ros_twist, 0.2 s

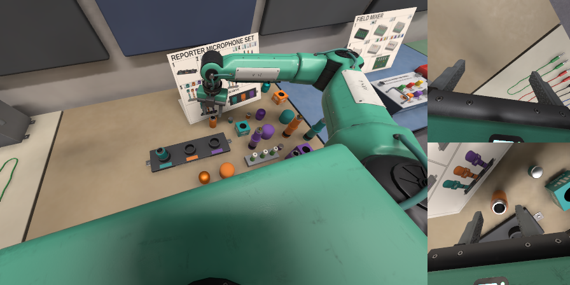R 528 -143 93, 0 0 -100, -50 -86 0, 55. L 448 460 298, -1 0 -100, -60 80 1, 110. Base. Camera 118 -19 567, 48 -15 -86, -30 -95 0

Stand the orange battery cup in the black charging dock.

right_twist: {linear: {x: -0.007, y: -0.003, z: -0.063}, angular: {x: -0.05, y: 0.02, z: 0.00}}
right_gripper: {position: 0.055}
left_twist: {linear: {x: 0.000, y: 0.000, z: 0.000}, angular: {x: 0.00, y: 0.00, z: 0.00}}
left_gripper: {position: 0.110}
cmd_vel: {linear: {x: 0.000, y: 0.000}, angular: {z: 0.00}}
